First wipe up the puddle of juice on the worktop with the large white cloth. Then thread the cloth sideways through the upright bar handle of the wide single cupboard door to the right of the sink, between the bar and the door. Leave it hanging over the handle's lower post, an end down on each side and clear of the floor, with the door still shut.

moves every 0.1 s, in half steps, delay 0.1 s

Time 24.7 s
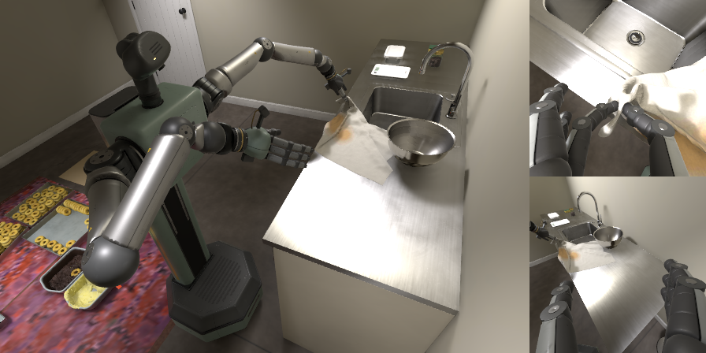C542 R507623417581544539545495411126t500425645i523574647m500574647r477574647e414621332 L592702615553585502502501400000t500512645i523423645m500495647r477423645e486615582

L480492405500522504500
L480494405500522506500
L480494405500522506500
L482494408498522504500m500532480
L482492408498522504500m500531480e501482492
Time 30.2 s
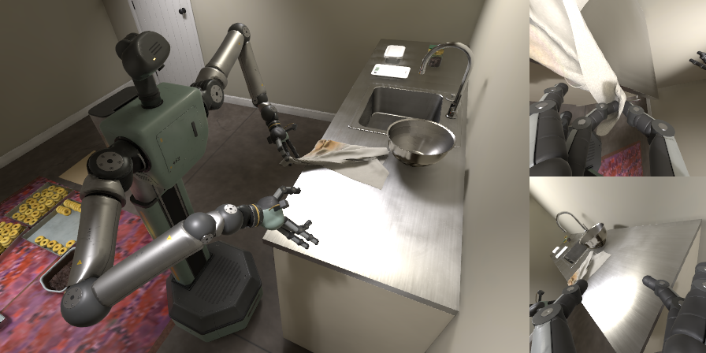C542 R512669392583537542521549415075t500448645i523603629m500541646r477603629e387654327 L506713505530550419466426442000t500513645i523423645m500496647r477423645e465609593

R469598470523508507500t500509500m500495500 L467594465489478526500
R465592475523508507500t500509500m500495500e450518505 L470588464490478524500t500475487m500536476
R459592479522508509500t500509500m500496500 L472582458490476524500t500477488m500534478
R455592484520508508500t500509500 L476572449489472521500t500479489m500531480
R450594490521508507500t500510500 L478562437491468518500t500475487m500536476
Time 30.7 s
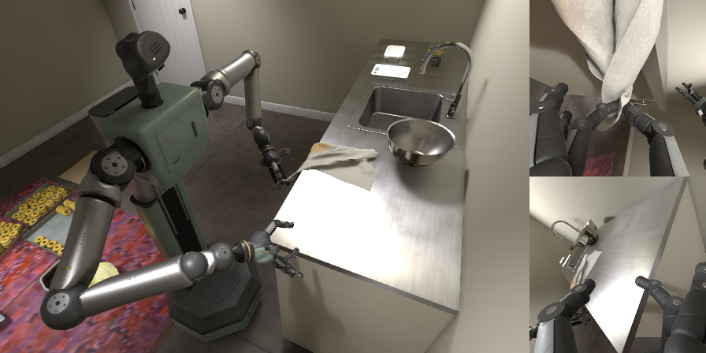C542 R502696385583535544510567427055t500460645i523603629m500532647r477603629e371659328 L499737494536548420497415447000t500513645i523423645m500496647r477423645e473639592

R448592494523508507500t500507499i500498501m500488498r500498501 L481550430490468513500t500472484m500540470
R444590499524508510500t500501500i500499500m500499500r500499500 L484538424490466509500t500468480m500544463
R442584504524508510500t500501499i500501500r500501500 L489528422491466507500t500465477m500548457
R439586512525508508500t500502500 L488522419491466507500t500462473m500551451
R439582518525508508500i500501500r500501500 L489520417491464505500t500461472m500552448
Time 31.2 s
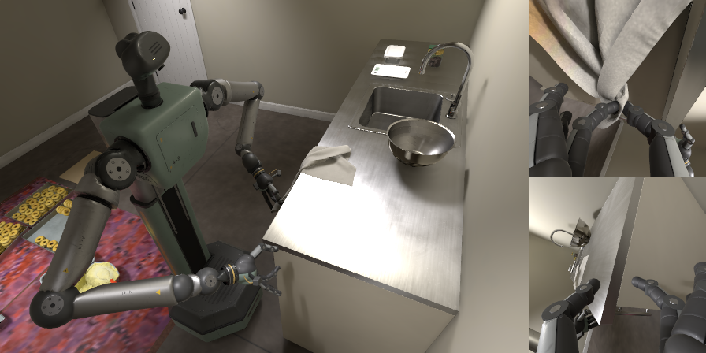C542 R487721385584532545499582443046t500465645i523603629m500530646r477603629e361664332 L496747472556545430520411459000t500512645i523423645m500496647r477423645e472673581

R437580526524508510500 L490520418491464505500
R439576533526508511500 L490520418490466504500e460618408
R439574542528508511500 L491516433492472503500
R441570549528508511500 L494510452495480502500
R441568560530508512500 L495504474497488503500t500464475m500549454
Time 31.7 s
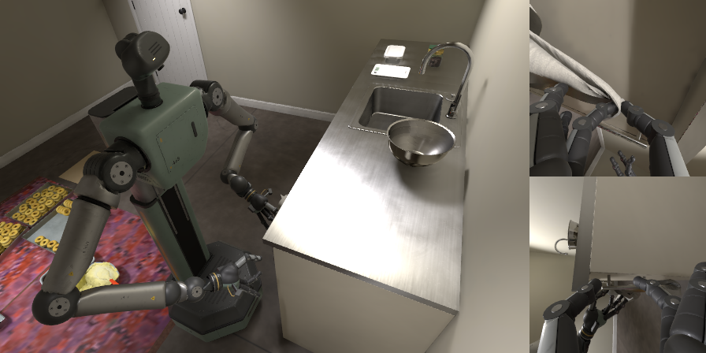C542 R471742395584529546487593467045t500467645i523603629m500530646r477603629e356673337 L494752453572543445533410473000t500512645i523423645m500496647r477423645e461700561

R445562566530508512500 L497500492t500467479i500501501m500546461r500501501
R457548556526508511500 Lt500470482i500502501m500543467r500502501
R471534540518506508500 Lt500467479i500501500m500546461r500501500
R484518524509502504500 Lt500464475m500549454
R494506508 Lt500461472i500499499m500552448r500499499
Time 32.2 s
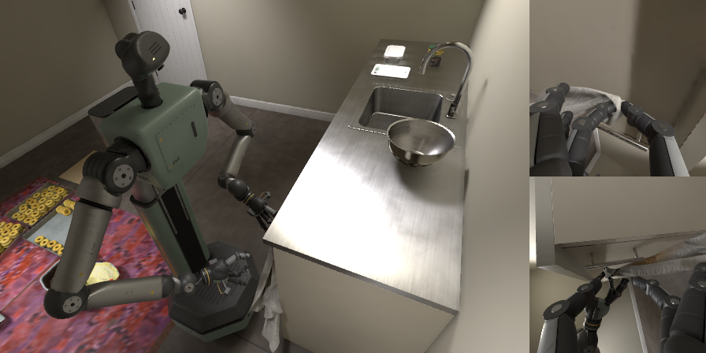C542 R461754408584526547478597487045t500467645i523603629m500530646r477603629e353682344 L494752452572543446535410474000t500512645i523424646m500496647r477424646e460702559

hold
hold
Li500499500r500499500
hold
hold
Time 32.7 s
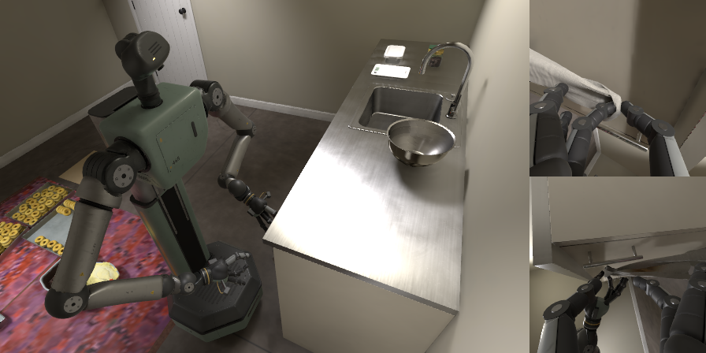C542 R461754408584526547477597487045t500467645i523603629m500530646r477603629e353682344 L494752452572543446534410474000t500512645i523423645m500496647r477423645e460702559

L500500500
R497498501
hold
hold
hold
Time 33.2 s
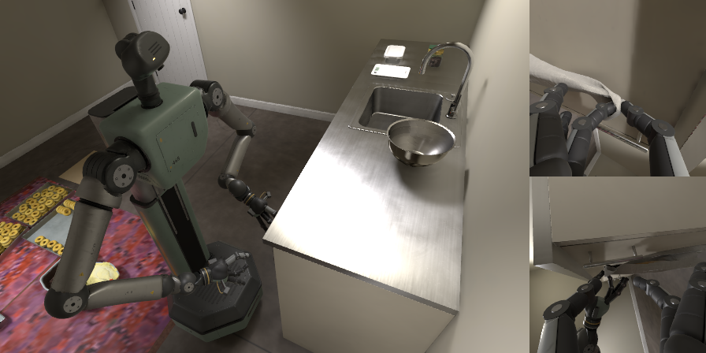C542 R460754408584526547477597487045t500467645i523603629m500530646r477603629e353682344 L494753452572543446534410474000t500512645i523423645m500496647r477423645e461702559

hold
hold
hold
hold
hold
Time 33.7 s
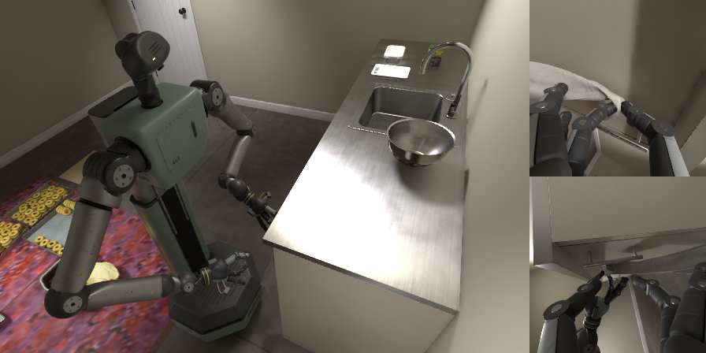C542 R460754408584526547477597487045t500467645i523603629m500530646r477603629e353682344 L494753452572543446534410474000t500512645i523423645m500496647r477423645e461702559

hold
hold
hold
hold
hold
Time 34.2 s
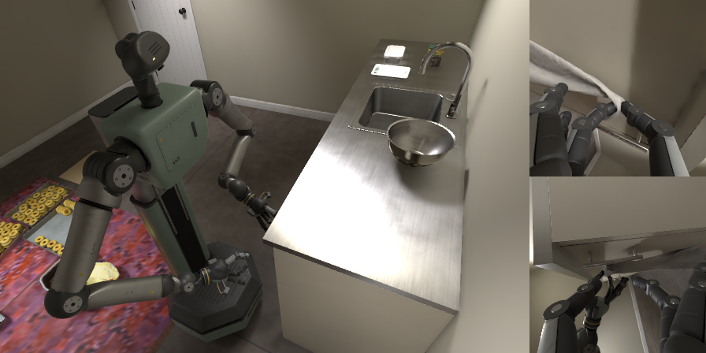C542 R460754408584526547477597487045t500467645i523603629m500530646r477602629e353682344 L494753452572543446535410474000t500512645i523423645m500496647r477423645e461702559

hold
hold
hold
hold
hold
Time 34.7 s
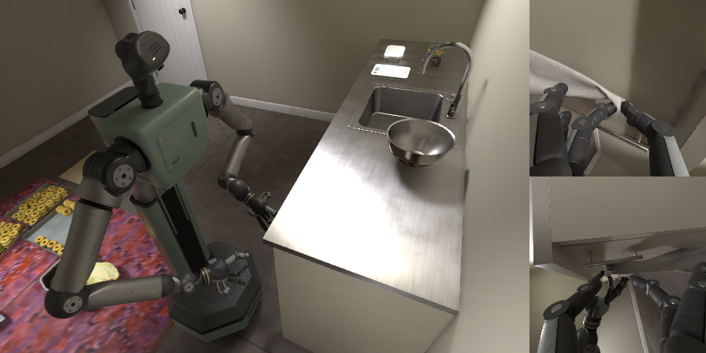C542 R460754408584526547477597487045t500467645i523603629m500530646r477603629e353682344 L494753452572543446534410474000t500512645i523423645m500496647r477423645e461702559

hold
hold
hold
hold
hold
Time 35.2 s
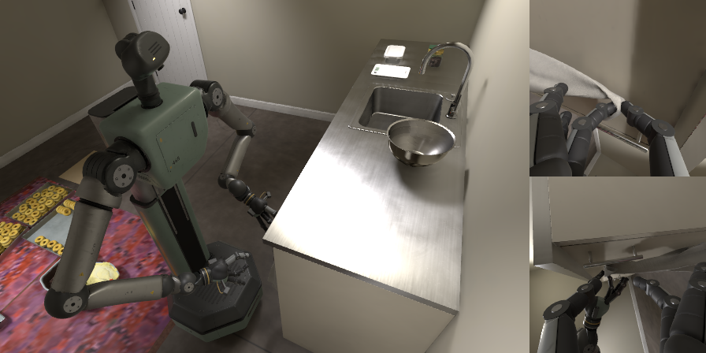C542 R460754408584526547477597487045t500467645i523603629m500530646r477603629e353682344 L494753452572543446534410474000t500512645i523423645m500496647r477423645e461702559

hold
hold
hold
hold
hold
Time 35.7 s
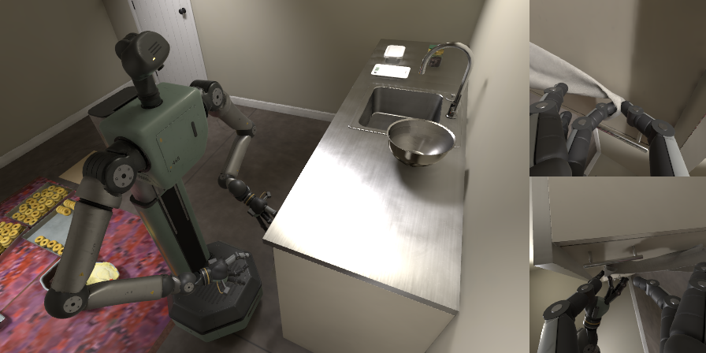C542 R460754408584526547477597487045t500467645i523603629m500530646r477603629e353682344 L494753452572543446534410474000t500512645i523423645m500496647r477423645e461702559

hold
hold
hold
hold
hold
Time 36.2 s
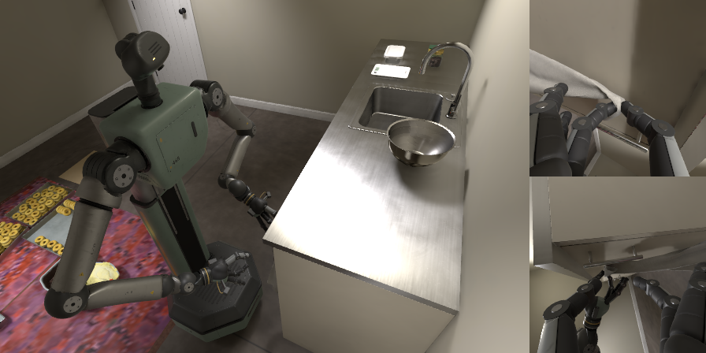C542 R460754408584526547477597487045t500467645i523603629m500530646r477603629e353682344 L494753452572543446534410474000t500512645i523423645m500496647r477423645e461702559

hold
hold
hold
hold
hold
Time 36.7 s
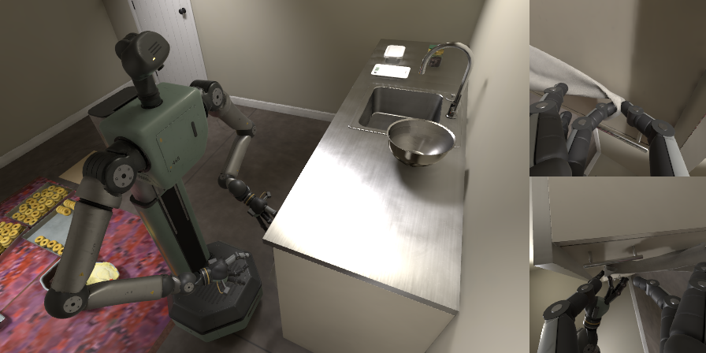C542 R460754408584526547477597487045t500467645i523603629m500530646r477603629e353682344 L494753452572543446534410474000t500512645i523423645m500496647r477423645e461702559

hold
hold
hold
hold
hold
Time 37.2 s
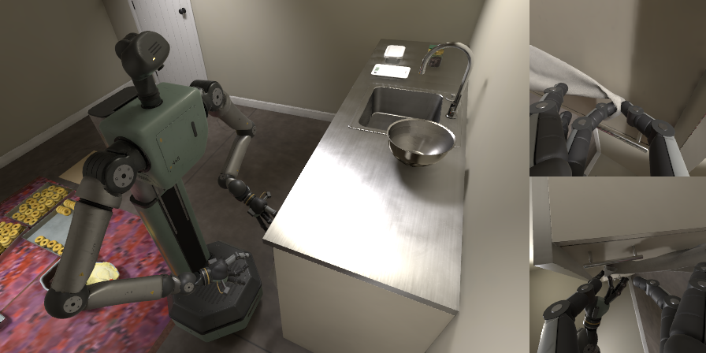C542 R460754408584526547477597487045t500467645i523603629m500530646r477603629e353682344 L494753452572543446534410474000t500512645i523423645m500496647r477423645e461702559

hold
hold
hold
hold
hold
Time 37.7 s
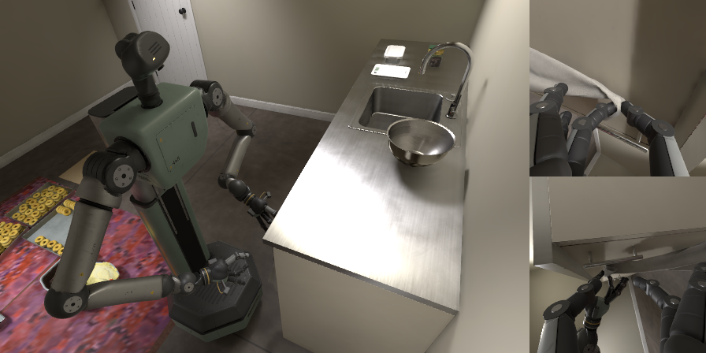C542 R460754408584526547477597487045t500467645i523603629m500530646r477603629e353682344 L494753452572543446534410474000t500512645i523423645m500496647r477423645e461702559

hold
hold
hold
hold
hold
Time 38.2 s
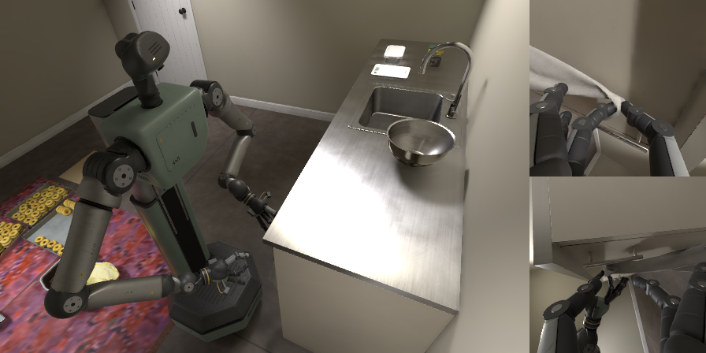C542 R460754408584526547477597487045t500467645i523603629m500530646r477603629e353682344 L494753452572543446534410474000t500512645i523423645m500496647r477423645e461702559

hold
hold
hold
hold
hold
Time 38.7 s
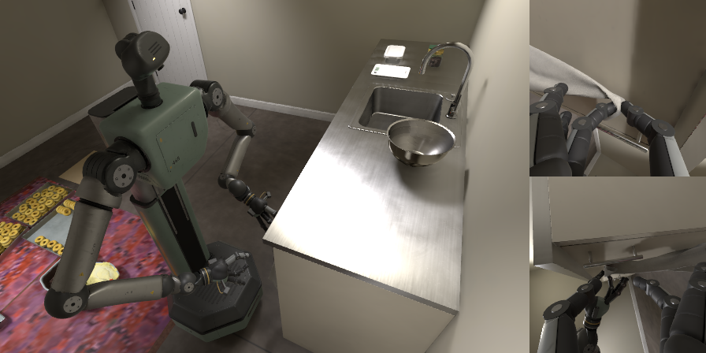C542 R460754408584526547477597487045t500467645i523603629m500530646r477603629e353682344 L494753452572543446534410474000t500512645i523423645m500496647r477423645e461702559

hold
hold
hold
hold
hold
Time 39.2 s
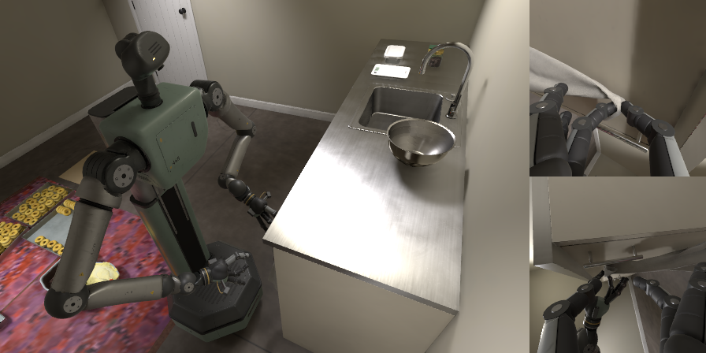C542 R460754408584526547477597487045t500467645i523603629m500530646r477603629e353682344 L494753452572543446535410474000t500512645i523423645m500496647r477423645e461702559

hold
hold
hold
hold
hold
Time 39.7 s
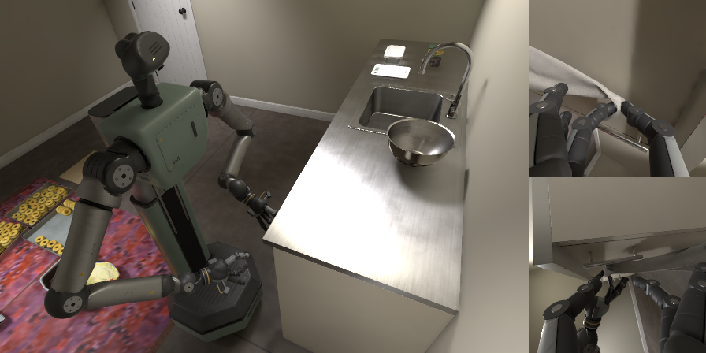C542 R460754408584526547477597487045t500467645i523603629m500530646r477603629e353682344 L494753452572543446534410474000t500512645i523423645m500496647r477423645e461702559

hold
hold
hold
hold
hold
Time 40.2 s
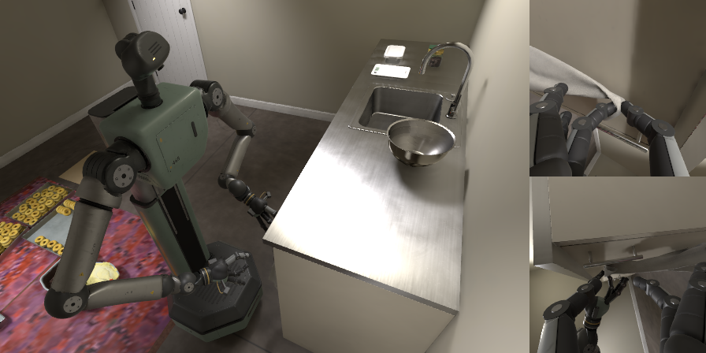C542 R460754408584526547477597487045t500467645i523603629m500530646r477603629e353682344 L494753452572543446534410474000t500512645i523423645m500496647r477423645e461702559

hold
hold
Rt500497500m500504500 L505500489500496500500
Rt500496500m500505500 L508502475500494500500
Rm500504500 L513502462500492500500
